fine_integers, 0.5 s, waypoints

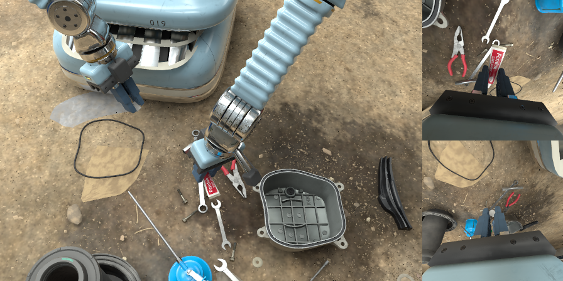R 409 84 208, 11 34 -93, -89 46 7, 13. L 494 251 115, 1 -26 -97, 65 -73 20, 22. Camera 880 337 844, -54 -10 -84, -18 98 0
40876,8405,20769,-14629,24436,3482,1325,49374,25073,11456,27105,10095,-1254,2156

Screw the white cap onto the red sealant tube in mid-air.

40914,8440,20735,-14596,24457,3488,1024,45106,17919,12933,22880,13792,-3476,1919
